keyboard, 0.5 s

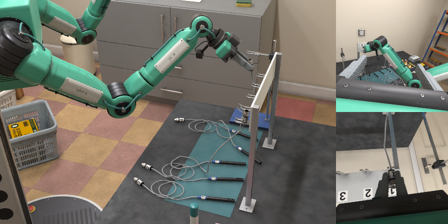R 241 720 1341, 75 64 -16, 19 2 98, 15. L -129 522 1637, 46 7 -88, -89 -2 -46, 110. Camera 1052, -2 56 83, 100 4 0

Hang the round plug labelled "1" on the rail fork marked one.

R> d29 f3 s11 i3 j7 x15
